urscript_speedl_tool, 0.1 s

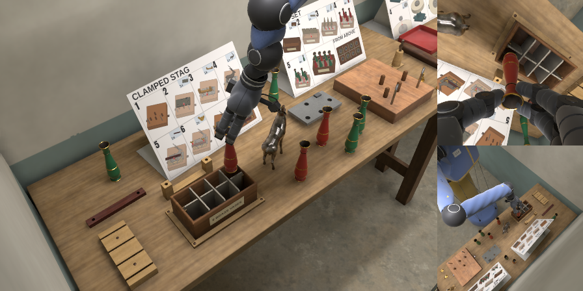R -7 707 774, -32 94 10, -40 -4 -92, 14, tips 0 -19 175, 15 17 177, -15 19 177. Base. Camera 1748, -4 70 71, 100 5 0

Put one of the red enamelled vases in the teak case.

speedl(in_tool([0.037, -0.005, 0.097, 0.00, 0.00, 0.00]), a=5)
rq_move(254)
set_thumb([0.000, 0.000, 0.000])
set_index([0.000, 0.000, 0.000])
set_middle([0.000, 0.000, 0.000])
set_base([0.000, 0.000, 0.00])
